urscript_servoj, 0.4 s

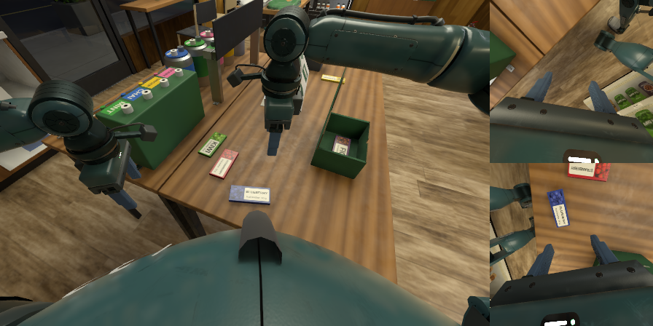R joints 98 22 -90 98 98 -92 -14, 436 -40 214, 1 0 -100, 100 0 1, 71. L joints 70 73 -70 135 87 -95 -13, 318 271 153, 0 0 -100, -96 -29 0, 71. Torso joints 351. Base. Head 3 50. Camera 106 4 515, 64 4 -77, 6 -100 0
servoj([1.7166, 0.3819, -1.5736, 1.7031, 1.7057, -1.6009, -0.2464]) # right
rq_move(91) # right
servoj([1.2242, 1.2773, -1.2148, 2.3538, 1.5160, -1.6607, -0.2242]) # left
rq_move(91) # left
set_torso([0.351])
set_base([0.000, 0.000, 0.0000])
set_head([0.0569, 0.8755])

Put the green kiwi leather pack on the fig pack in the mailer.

servoj([1.7170, 0.3834, -1.5732, 1.7057, 1.7056, -1.6005, -0.2452]) # right
servoj([1.2247, 1.2773, -1.2146, 2.3555, 1.5159, -1.6614, -0.2224]) # left
set_base([0.018, 0.034, 0.0128])
set_head([0.0560, 0.8738])
